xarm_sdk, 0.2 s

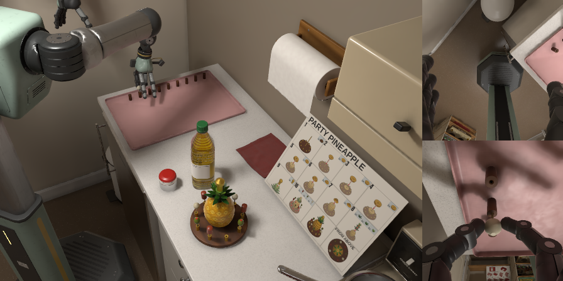R 587 -134 61, -21 16 -97, -61 -79 0, 17, tips 0 -18 145, 23 102 129, 0 17 147, -23 103 129. L 570 126 309, 0 0 -100, 0 -100 0, 126, tips 0 76 145, 23 -74 147, 0 -74 147, -23 -74 147. Base. Camera -685 -962 1113, 68 26 -68, 36 -93 0
right.set_servo_cartesian([586.9, -134.3, 60.6, -179.9, 15.1, -37.5])
right.set_gripper_position(117)
right.move_thumb(0.0, -18.1, 145.1)
right.move_index(23.0, 102.2, 129.3)
right.move_middle(0.0, 16.9, 147.1)
right.move_ring(-23.0, 102.8, 128.8)
left.set_servo_cartesian([570.1, 125.6, 308.6, -180.0, 0.1, 0.0])
left.set_gripper_position(850)
left.move_thumb(0.0, 75.7, 144.9)
left.move_index(23.0, -74.1, 146.5)
left.move_middle(0.0, -74.1, 146.5)
left.move_ring(-23.0, -74.1, 146.5)
base.move(0.0, 0.0, 0.0)

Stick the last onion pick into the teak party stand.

right.set_servo_cartesian([586.8, -134.3, 60.4, -179.9, 15.1, -37.5])
right.set_gripper_position(10)
right.move_thumb(0.0, -14.1, 143.1)
right.move_index(23.0, 98.2, 132.2)
right.move_middle(0.0, 7.9, 143.1)
right.move_ring(-23.0, 98.8, 132.8)
left.set_servo_cartesian([570.2, 125.7, 308.5, -180.0, 0.1, 0.0])
